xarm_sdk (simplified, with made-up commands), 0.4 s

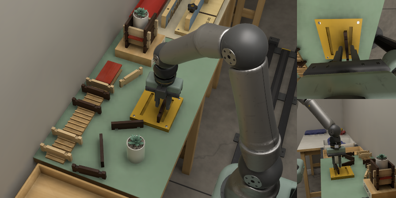R 386 -186 52, 0 0 -100, -100 -8 0, 25. Camera 113 688 1135, 23 -61 -76, -93 -37 2
arm.set_servo_cartesian([385.7, -186.5, 52.4, 179.8, 0.0, -85.6])
arm.set_gripper_position(193)

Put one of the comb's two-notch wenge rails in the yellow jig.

arm.set_servo_cartesian([385.6, -186.2, 43.6, 179.9, -0.1, -85.6])
